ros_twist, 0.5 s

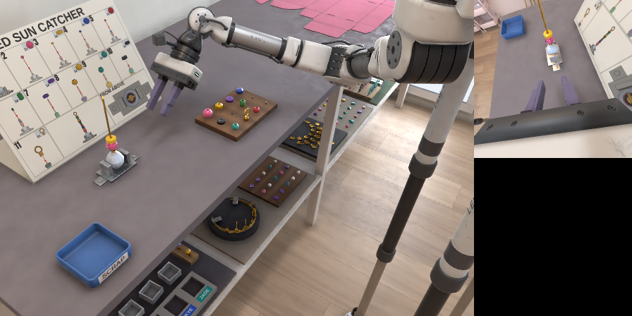R 754 -126 100, 33 67 -67, 89 -45 -1, 33. Camera 448 711 696, 10 -75 -65, -99 -16 3

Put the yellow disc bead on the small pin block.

twist: {linear: {x: 0.085, y: 0.143, z: 0.005}, angular: {x: 0.00, y: 0.00, z: 0.00}}
gripper: {position: 0.033}
